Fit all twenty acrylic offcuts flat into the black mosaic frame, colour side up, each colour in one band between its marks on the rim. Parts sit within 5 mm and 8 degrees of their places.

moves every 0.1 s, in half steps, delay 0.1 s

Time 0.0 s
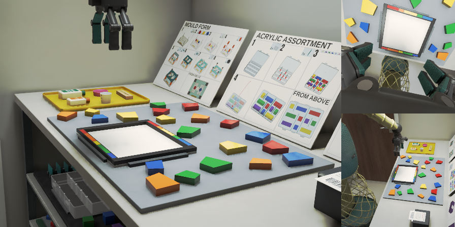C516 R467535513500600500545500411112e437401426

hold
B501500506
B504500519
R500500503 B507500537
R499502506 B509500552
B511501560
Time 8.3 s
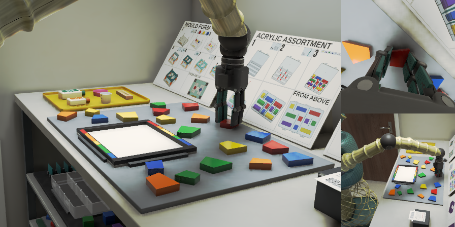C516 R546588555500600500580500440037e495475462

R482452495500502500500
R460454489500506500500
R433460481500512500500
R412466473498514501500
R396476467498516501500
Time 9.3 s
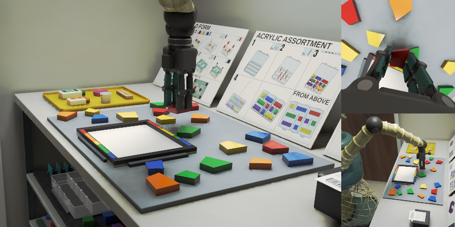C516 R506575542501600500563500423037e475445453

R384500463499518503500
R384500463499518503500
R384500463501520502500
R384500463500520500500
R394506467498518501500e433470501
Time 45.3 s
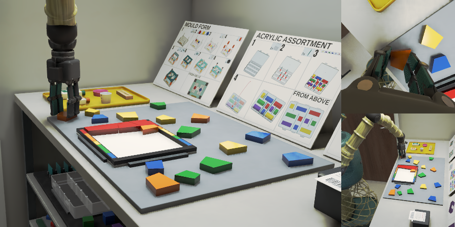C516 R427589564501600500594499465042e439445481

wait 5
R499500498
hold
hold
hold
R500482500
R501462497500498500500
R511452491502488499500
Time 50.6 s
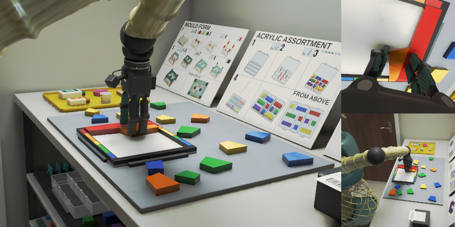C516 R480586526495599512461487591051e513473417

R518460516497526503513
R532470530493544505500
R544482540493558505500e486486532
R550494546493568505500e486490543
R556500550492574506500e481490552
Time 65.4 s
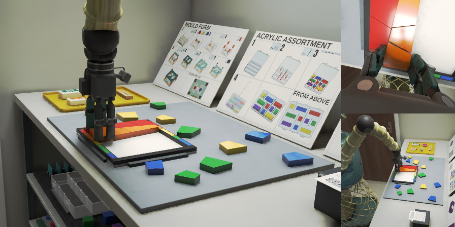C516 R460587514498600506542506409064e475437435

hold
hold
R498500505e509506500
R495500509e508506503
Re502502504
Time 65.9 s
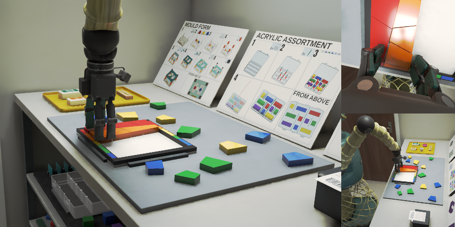C516 R460587515498600506542507409073e476437435

R499498503
R502486499
R504474494500498500500
R514464481500488500500
R525462467499476498476
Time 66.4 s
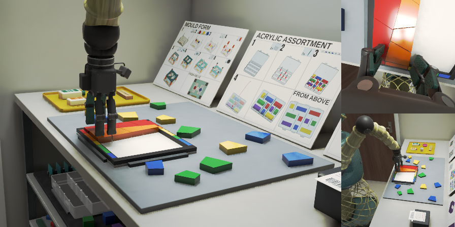C516 R461583514498600506543506410073e477437433

R542472445498458496500
R556486428498442496500e565530393
R567496414498430496500e575546376
R575500406498424494500e570552369
R576500404495422493500e559556365
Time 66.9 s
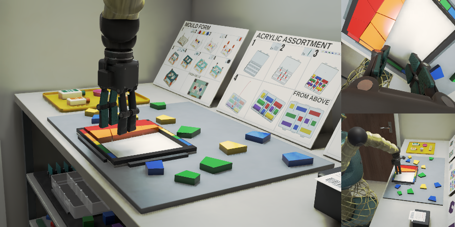C516 R475578496498600504581504442049e490442407

R574500405495424493500e547558368
R568502411496430495500e533554381
R559504424497438497500e522548399
R542510447497456497500e515538435
R527516467497472497500e510526467
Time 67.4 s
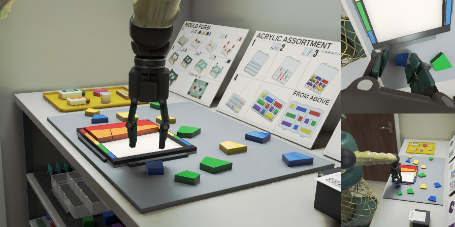C516 R493579473499600502600501502049e502457372

R513512486497486497500e507512491
R505506496
hold
hold
hold
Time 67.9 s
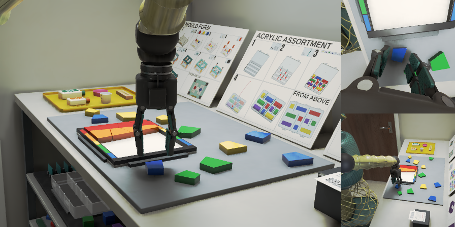C516 R495581470500600500599500511049e504461367

hold
R500520500
R500538500
R498538501498500501500
R498526501
R498512501
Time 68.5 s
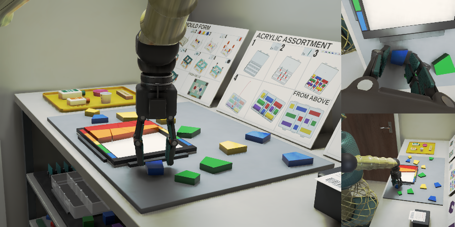C516 R495587470500600499599500511049e506462371

R498504501502500499478
hold
hold
hold
hold
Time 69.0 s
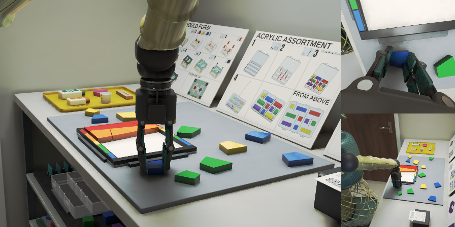C516 R495589470500600500599500511036e506462372

hold
R500480500e494500487
R498460501e489492479
R493452505500510500500e484482487
R488456512500524500500e482474503
R479462522498540501500e476464521
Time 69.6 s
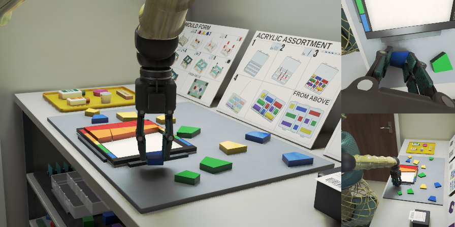C516 R495582470500600500600500508036e504460369

R471468528498554501500e472454536
R466480532500564500500e469450550
R462488534500570500500e467448560
R462496534500572500500e464450568
R462500534500572500500e460452569
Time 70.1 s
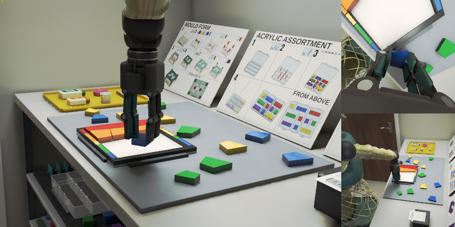C516 R487575477500600499590499457036e496448380

R465506530503566501500e461458567
R470512526503556501500e466466563
R480518520500540500500e478478551
R488520512500526500500
R493514505501514502500
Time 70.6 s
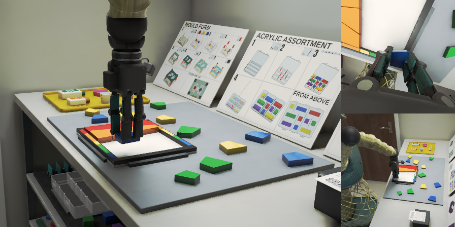C516 R479578485501600499554499416036e487438399

R496504502
hold
hold
R500512500
R500522500
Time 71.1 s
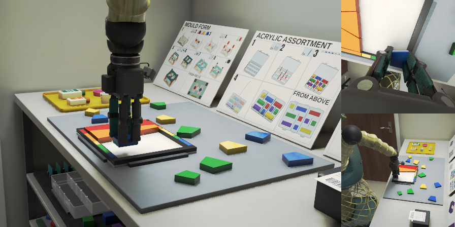C516 R478580486500600500549500413036e486437401

R500528500
R497526499
R498522494
R497516493
R498508494
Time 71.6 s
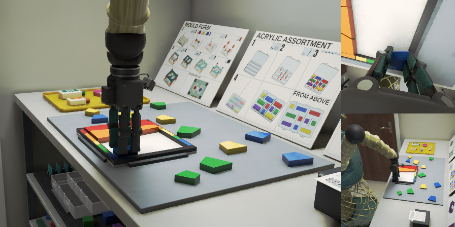C516 R478586485500600499549500413036e487439406

R499502498499500498510
R499500498499500498509e502502499
Re505504496
hold
R500498500
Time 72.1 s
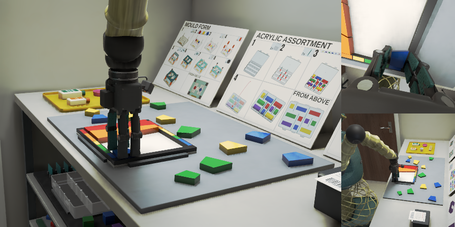C516 R478587485501600499549499413045e487439407

R498486501
R499472503
R495464518
R487462536500502500507
R479468562500504500500e488494533
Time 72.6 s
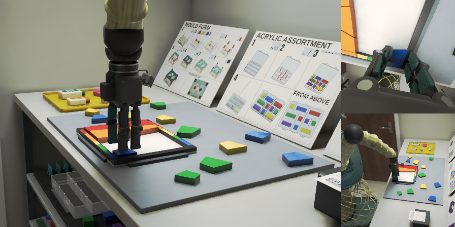C516 R477582486501600500549499413045e486437404

R470478583500504500500e489500561
R465490596500504500500e485504585
R463498605501506502500e482508595
R461498611501506502500e481512598
R460500609502506499500e480514596
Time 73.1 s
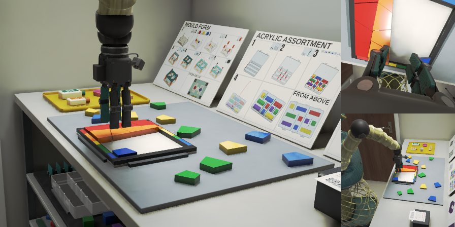C516 R470577508501600499545499411052e481437422

R462500608502506499500
R462500608503506501500
R463500610503504501500e474524585
R462502608502504499500e475530583
R466504598502506499500
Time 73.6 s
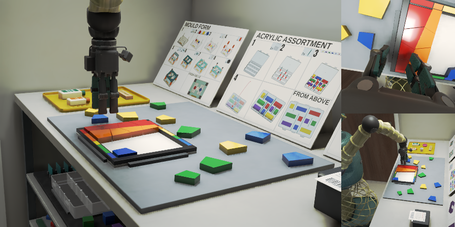C516 R459577538501600499541499409052e474442448

R470508583
R478514560503502501500
R486520539503502501500
R495514519
hold
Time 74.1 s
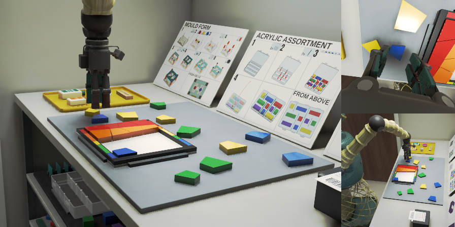C516 R452580558500600499538499407052e468449465

hold
hold
R500522500e505512511
R500542500e505520522
R500542500e502520521
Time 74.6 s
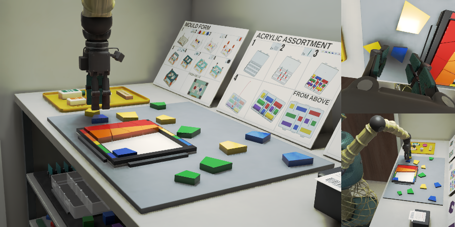C516 R452582559500600500538500407052e468450466

R500528500e499514513
R499512498e499506507
R499502498500500500478e499502503
Re501500502
R501500502
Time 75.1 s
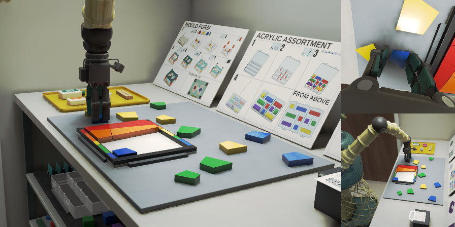C516 R452589559500600500538500407049e469453469

hold
hold
hold
R499480498
R501460497499498498500
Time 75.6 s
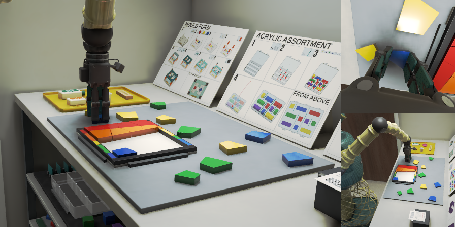C516 R452589559500600500538500407040e469453469

R504452489499488498500e512484468
R509456481500472500500e530492459
R518462466499452503500e546498445
R524466455498436501500e560504437
R527478447500424500500e567514434
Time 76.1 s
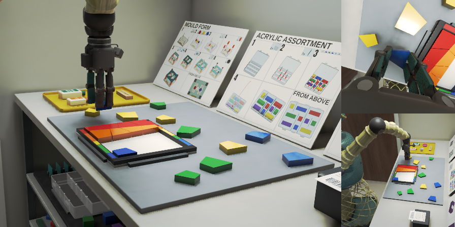C516 R455577553500600500561500421040e474449459

R529490442498416501500e571524432
R530498439498414501500e571532432
R531500441498414501500e568534431
R531500441500414500500e564536431
R529500442500412500500e561538430
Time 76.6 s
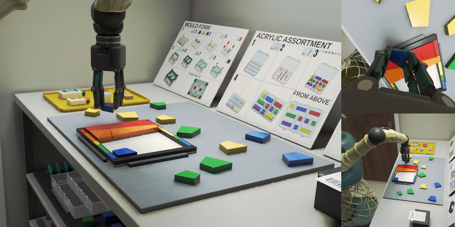C516 R462575539500600500598500480040e493456440

R530500439498412501500e555538430
R530500439498414501500e550538428
R531500441500414500500e547540427
R529498442500414500500e542540427
R530500439498414501500e538540427
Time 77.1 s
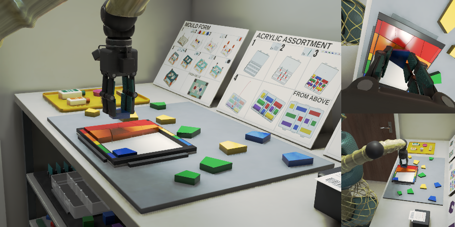C516 R471575521500600500576501565040e508466420

R530500439498412501500e534540427
R531500441500412500500e529538426
R531500441500412500500e525538426
R528500440500414500500e522540425
R529500442500416500500e518540427
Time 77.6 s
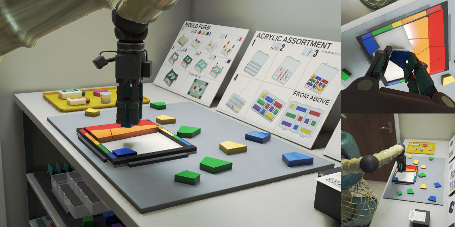C516 R480575504499600499503501600040e517477399

R527506447498422501500e515536435
R524512455498432501500e512534447
R517518469500450500500e508528464
R511520480500468500500e506520478
R504514489500484500500
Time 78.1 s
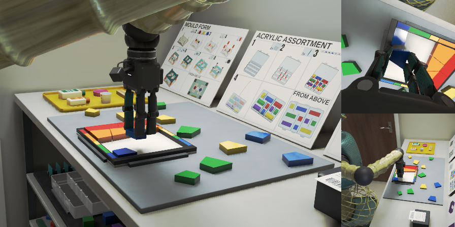C516 R486578492499600499447500585040e521487383

hold
hold
hold
hold
R499512503
R499526503500502500500
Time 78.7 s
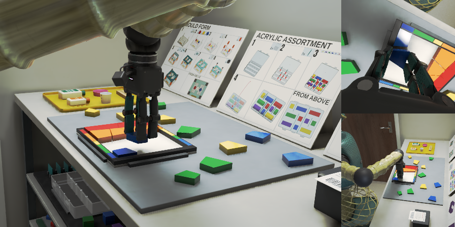C516 R487580491499600499442500581040e521488381

R499532503
R498528501
R498516494
R499506492
hold
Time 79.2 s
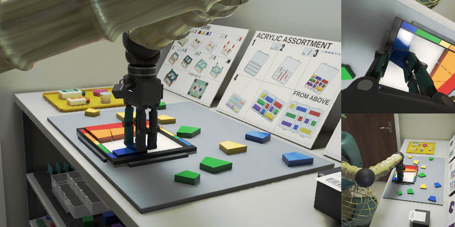C516 R486586490499600498442500582040e522490383

R499500498498500501510
R498500501498500501509
hold
hold
R500496500
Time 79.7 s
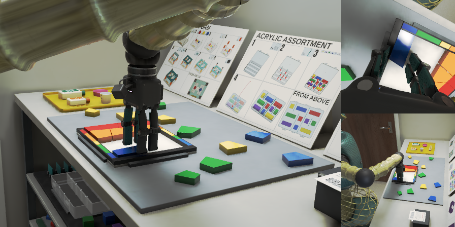C516 R486587490498600498442501582049e522490383

R500486500e499500494
R502472499e496494491
R517462499e495492483
R537460499499502498508e495494478
R564472501499506498500e498502475
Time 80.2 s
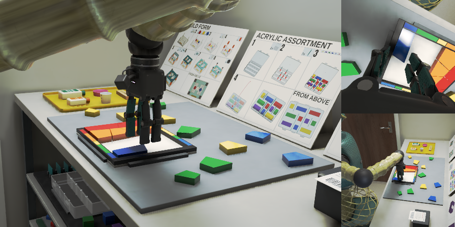C516 R489580490498600498442501582049e521489381

R585488500500508500500e501510471
R602498499500508500500e502516475
R611500500501508497500e503516481
R614498501501508497500e504516483
R613498499501508497500e503514492
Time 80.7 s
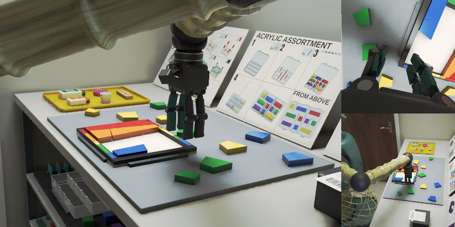C516 R515578490499600499448501586057e522492374

R615500498499510498500e504514498
R615502498499510498500e505514502
R616500500501508497500e506512508
R616498500501508497500e506510515
R614500501501508497500e507510521
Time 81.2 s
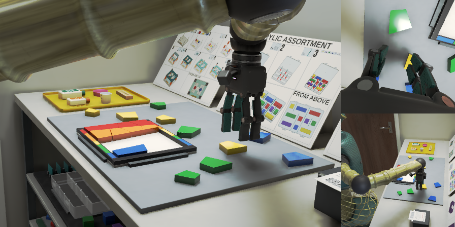C516 R546577489498600499456500590057e523496374

R612502502500508496500e507510525
R602504499500508496500e507512527
R587508499501508497500
R564514501501506497500
R540520502
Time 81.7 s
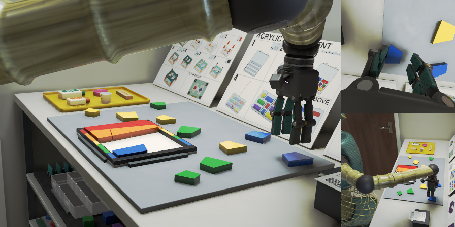C516 R573579488499600500463500593057e525499380

R519514503
hold
hold
hold
hold
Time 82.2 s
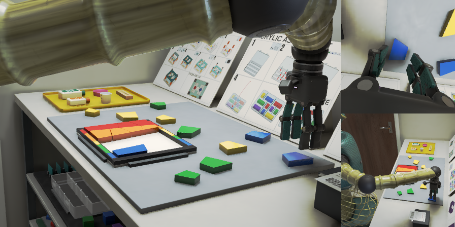C516 R577581489500600500463500593057e525501383

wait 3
R499498503
hold
R498498501
hold
R498510501
R498530501500502500500
R498540501
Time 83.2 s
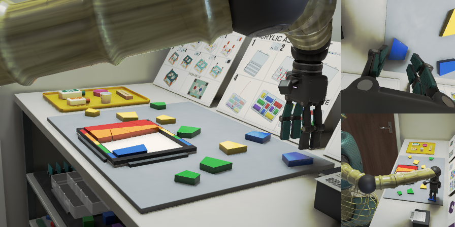C516 R577582489500600500463500593057e525501383

R497534499
R497518499e504514498
R498506501
R498500501500500500478
hold
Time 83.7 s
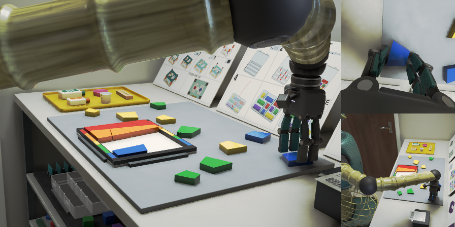C516 R577589489500600500464500593057e526504383

hold
hold
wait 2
R500480500
R496460502
R479450502
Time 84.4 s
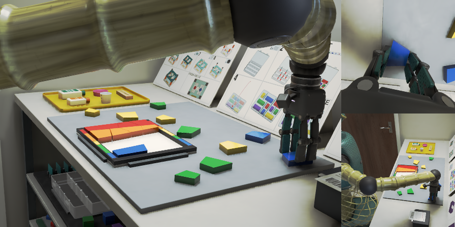C516 R577588489500600500464500593045e526503383

R459454505500498500500
R433460507498496501500
R413466510498494501500e491480480
R394478513500494500500e493486479
R384490513501494502500e494486485
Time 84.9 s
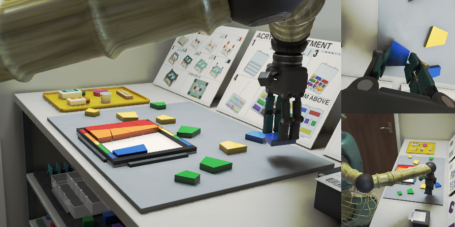C516 R564577490501600499461501592045e524497379

R382496514499492503500e494486492
R382498514499492503500e495486498
R380500515501494502500e495486504
R379500513501494502500e495484509
R379500513498494501500e496482517
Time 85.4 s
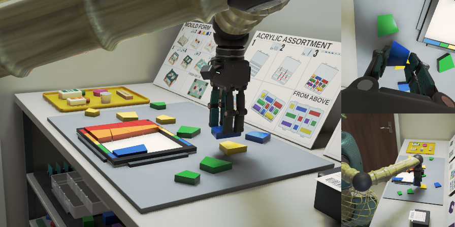C516 R532575494501600500456501590045e522493377

R382500514499494503500e497482523
R393506514501494502500e498484525
R407512512501494502500e499490529
R431518508
R457522506499498503500
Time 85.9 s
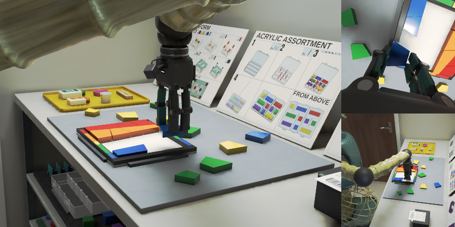C516 R503577497501600500451501587045e521488383

R479514502
hold
hold
R498512501
R498526501
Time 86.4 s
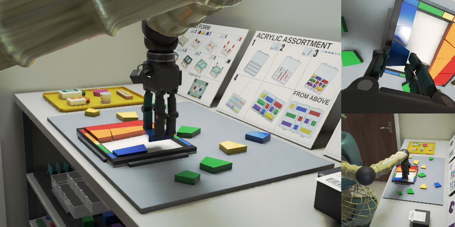C516 R497579498500600499450501587045e521488386

R501530502
R500526500
R498522494
R494516492e506514489
R497508493e504512489
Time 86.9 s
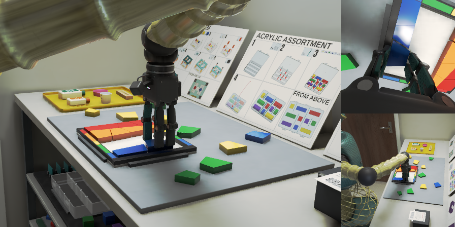C516 R497587497500600499450501587045e522490387

R498504496501500502510
R498500501500500500509
hold
R498500501500500500500
R500498500
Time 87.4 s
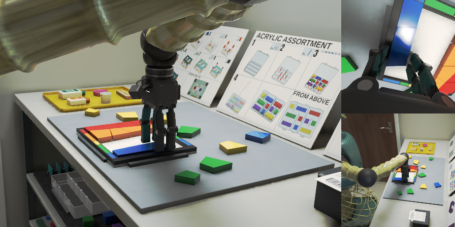C516 R496588497500600500450500587054e523492386

R500486500
R501472502500502500500
R509462505500514500500
R522458510499528498509
R538468518499546498500e494484507
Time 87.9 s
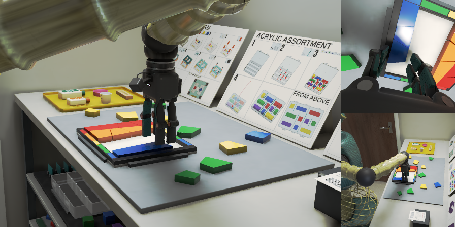C516 R497583497500600500454500589054e522489385

R552480525500564500500e497490512
R564490531501576502500e498490520
R569496533500584500500e498488525
R571500533500586500500e497490529
R571500533500586500500e496490532
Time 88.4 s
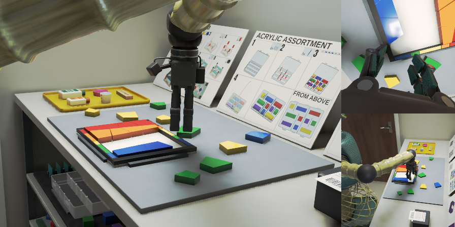C516 R510578503500600500505500600063e521486389

R571500533499586498500e495490535
R572498534501586497500e495490539
R569498533501586497500e495490539
R569498533500586500500e496492541
R571502533500586500500e495494544
